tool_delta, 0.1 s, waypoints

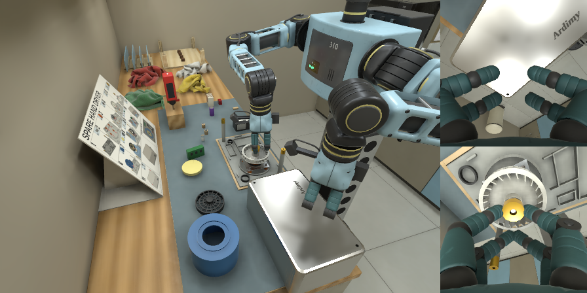R 119 479 604, 10 100 -1, 15 -1 99, 20, tips 19 -18 130, 19 18 131, -19 5 127, -19 -5 127. L 194 396 311, 0 100 0, 53 0 85, 28, tips 19 22 110, 19 -22 109, -19 -22 109, -19 22 109. Base. Camera 1440, -2 62 79, 100 3 0

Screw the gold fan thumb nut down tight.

R506485499511500601484t500519492i500471485m500485492r500514492 L500500499500500500499t500501500i500500500m500500500r500500500 B500499500
